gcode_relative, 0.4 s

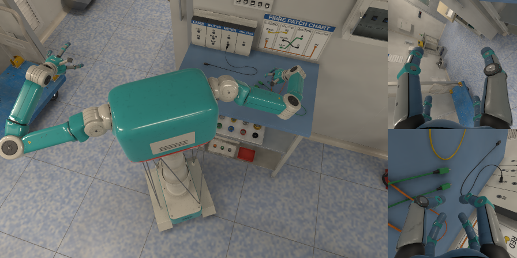R 247 -684 70, 62 27 -73, 76 -45 48, 38, tips 0 -26 123, 26 0 123, 0 26 123, -26 0 123. L 383 356 428, 80 -37 -47, -54 -79 -30, 126, tips 0 73 123, 73 0 123, 0 -73 123, -73 0 123. Base. Camera -652 70 1364, 47 -14 -87, -30 -95 -1

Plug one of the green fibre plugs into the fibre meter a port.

T1 G91 G1 X-2.1 Y-1.7 Z-17.1 A0.2 B-0.1 C0.8 S38.6
